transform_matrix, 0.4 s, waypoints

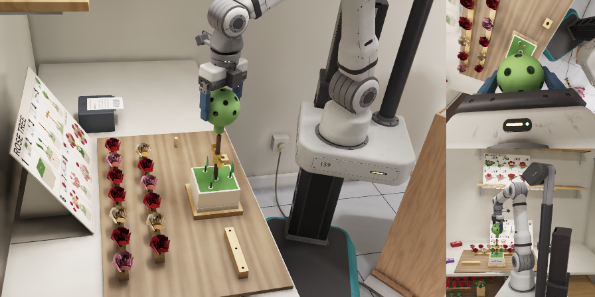R 370 -347 304, 0 0 -100, -80 60 0, 89. Base. Camera 1344 -227 870, -82 -9 -57, -16 98 8
matrix: -0.604 -0.797 0.002 0.370 -0.797 0.604 0.004 -0.347 -0.004 0.000 -1.000 0.304; gripper: 0.089
base: 0.000 0.000 0.000

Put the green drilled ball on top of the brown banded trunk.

matrix: -0.605 -0.797 0.003 0.373 -0.797 0.605 0.005 -0.344 -0.006 0.000 -1.000 0.289; gripper: 0.078
